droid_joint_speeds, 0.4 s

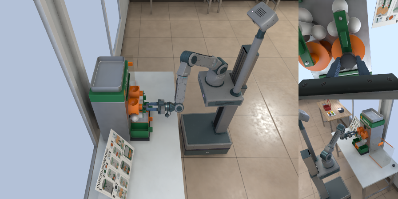R joints -23 53 24 107 39 -86 157, 641 315 319, 100 -6 0, 6 99 10, 40. Torso joints 599. Base. Camera 661 1308 1547, -2 -65 -76, -100 4 -1

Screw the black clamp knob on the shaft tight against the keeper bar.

[0.00, 0.00, 0.00, 0.00, 0.00, 0.01, 0.02, 0.49, 0.000, 0.000, 0.000, 0.000]
